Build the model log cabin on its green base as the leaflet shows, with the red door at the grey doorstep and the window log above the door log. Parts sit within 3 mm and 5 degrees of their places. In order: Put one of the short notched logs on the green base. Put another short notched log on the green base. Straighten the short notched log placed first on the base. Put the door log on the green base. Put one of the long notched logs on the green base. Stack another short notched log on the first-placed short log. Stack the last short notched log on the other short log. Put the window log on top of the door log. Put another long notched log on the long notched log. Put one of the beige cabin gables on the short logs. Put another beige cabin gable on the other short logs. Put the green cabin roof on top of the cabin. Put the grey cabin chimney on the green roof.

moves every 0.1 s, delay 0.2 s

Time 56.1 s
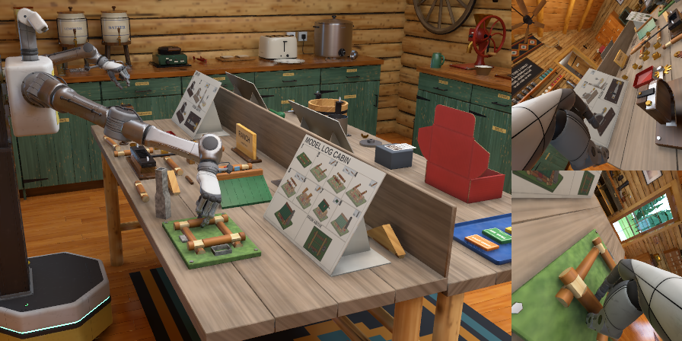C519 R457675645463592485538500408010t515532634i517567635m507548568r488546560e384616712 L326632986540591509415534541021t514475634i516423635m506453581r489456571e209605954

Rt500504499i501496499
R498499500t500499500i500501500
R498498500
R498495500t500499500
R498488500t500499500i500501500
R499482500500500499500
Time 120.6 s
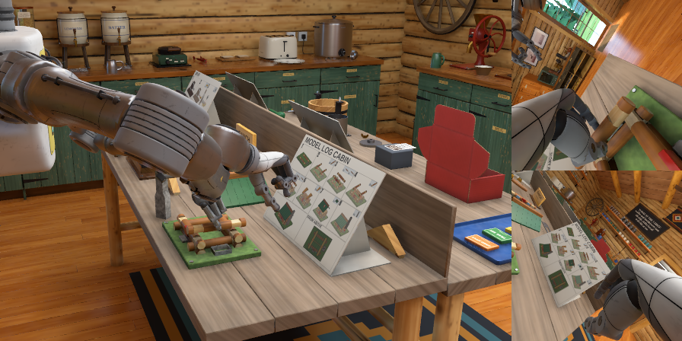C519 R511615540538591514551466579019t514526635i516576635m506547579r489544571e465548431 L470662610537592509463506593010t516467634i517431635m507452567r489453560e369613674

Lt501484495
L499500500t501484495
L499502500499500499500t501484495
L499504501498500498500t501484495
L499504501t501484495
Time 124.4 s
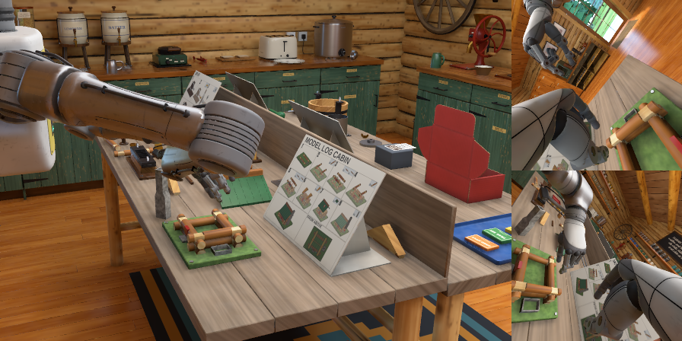C519 R479620582534592518521474594019t514526635i516576635m506547579r489544571e485561468 L469643623538592506451515586019t515474634i516424635m507453577r489457568e362604683

R464504544498490499500e506506557 L495455533493490499500
R464505544498490499500e502505558 L495455533494490499500
R464505544498489499500 L494455533494489499500
R464504544498489499500 L494455533494489499500
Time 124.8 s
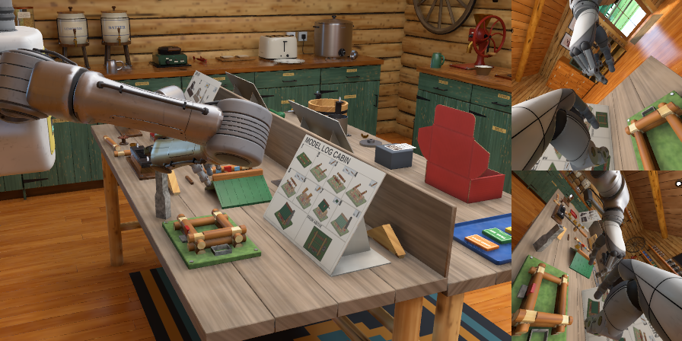C519 R464622601533592520506477597019t514526635i516576635m506547579r489544571e489564491 L467624636538592502439523576020t514475634i516424635m507453580r489457571e354593691

R464504544498489499500e493501555 L495458531494490498500e485477509
R464504544498489498500e490498555 L496462527495492498500
R464504543499489498500e487498553 L496471520497494499500
R465504543499489498500e484500550 L497480513498495499500
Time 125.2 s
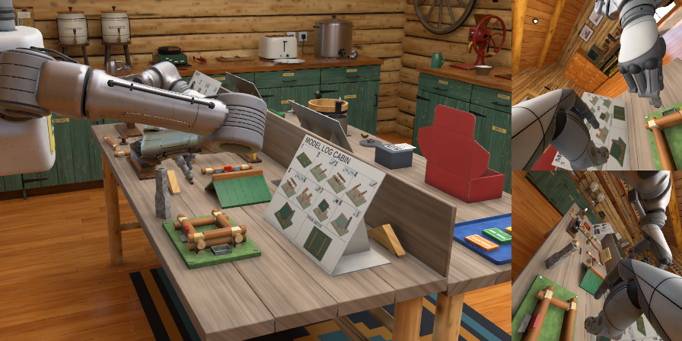C519 R450625620531593521491481598019t514526635i516576635m506547579r489544571e488565514 L465606650540592500429530564020t514475634i516424635m507453580r489457571e346582696

R466504543499489499500e481499549 L499490505
R465504543499489499500e479496548
R466504541499490498500e477496545
R469503538500491498500e477496540 L499499498
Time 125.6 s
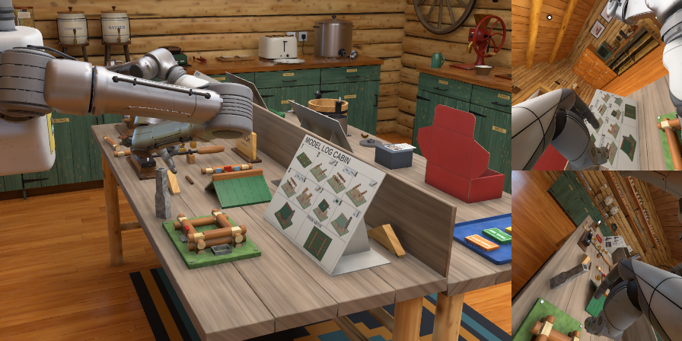C519 R435627639530592523475484596019t514526635i516576635m506547579r489544571e481564536 L464598657541591499426534558020t514475634i516424635m507453580r489457571e343577698

R477501529500493499500e482498528
R485501518500495500500e488500517
R493499507501497500500e494501508
R498499501
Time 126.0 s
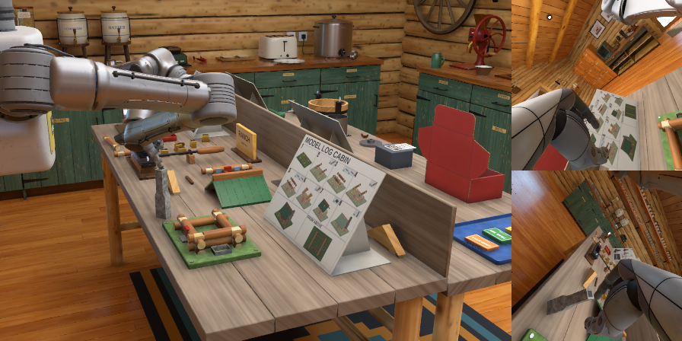C519 R423629655530592525463487592019t514526635i516576635m506547579r489544571e472562553 L464598657541591500426534558020t514475634i516424635m507453580r489457571e343577698

hold
hold
hold
hold
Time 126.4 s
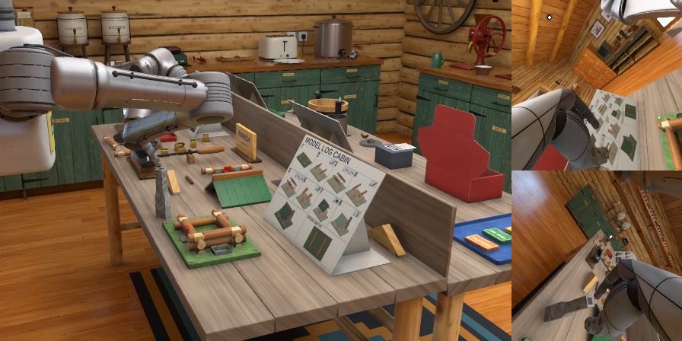C519 R421630657529592526460487591019t514526635i516576635m506547579r489544571e471562555 L464598657541591500426534558020t514475634i516424635m507453580r489457571e343577698

L499499498
L499499497
hold
hold
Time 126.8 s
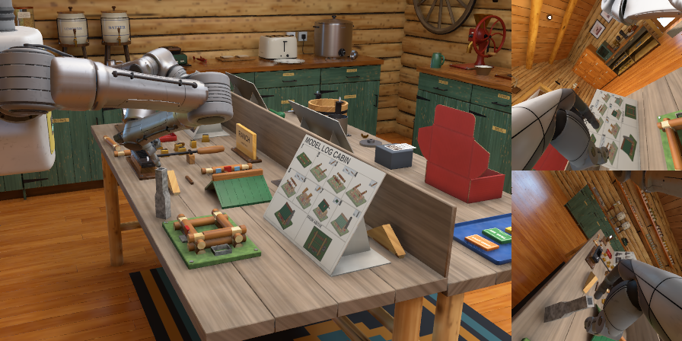C519 R421630657529592526460487591019t514526635i516576635m506547579r489544571e471562555 L464598657541591500426534558020t514475634i516424635m507453580r489457571e343577698

hold
B500501500
B500504500
B501508500
B501513500
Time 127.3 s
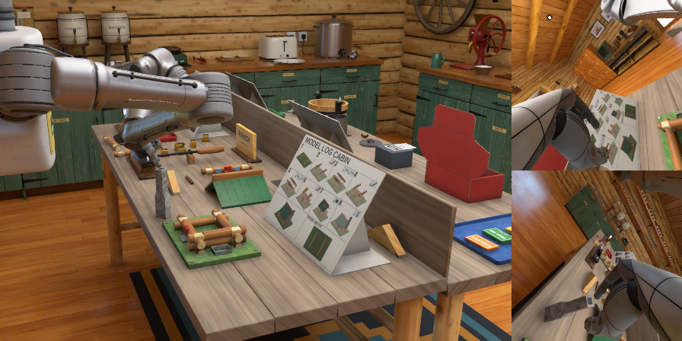C519 R421630657529592526460487591019t514526635i516576635m506547579r489544571e471562555 L464598657541591500426534558020t514475634i516424635m507453580r489457571e343577698

B502518500
B502523500
B502528500
B502532500
